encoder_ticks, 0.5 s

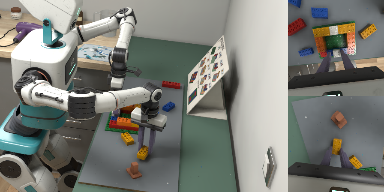R joints 111 40 -113 94 -75 80 -23, 495 -216 40, 0 0 -100, -95 31 0, 30. L joints 114 17 -101 112 -70 78 92, 343 17 66, 0 0 -100, 2 -100 0, 41. Torso joints 286. Base. Camera 517 -1508 1024, -3 87 -50, 99 9 9
3310,2506,767,3116,1196,2963,1787,30,3346,2240,893,3325,1251,2936,3092,41,286,0,0,2048

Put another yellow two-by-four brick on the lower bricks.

3369,2448,824,3230,1254,2996,1880,21,3393,2423,852,3330,1275,2984,3122,48,287,0,0,2048
